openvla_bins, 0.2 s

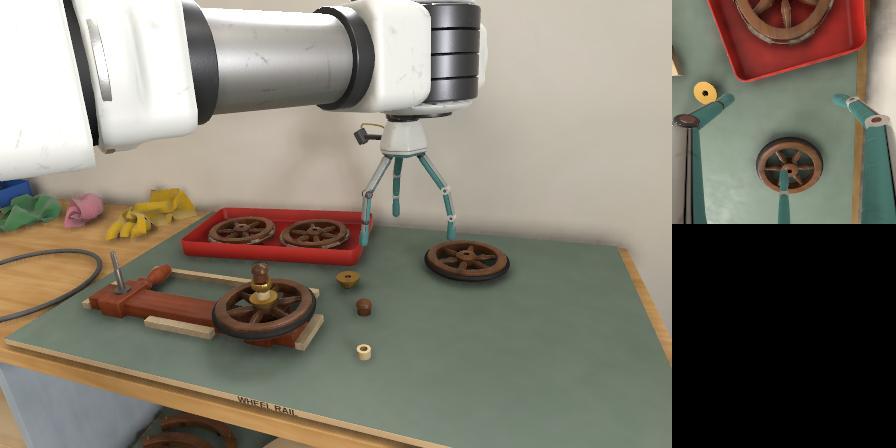R 127 8 854, 6 93 37, 85 -24 47, 165, tips 0 -90 199, 77 44 200, -77 45 199. Base. Camera 415, -6 -92 -38

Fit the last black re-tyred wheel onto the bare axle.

165 133 115 129 134 132 241 128 128 128 128 128 128 128 128 128 128 128 128
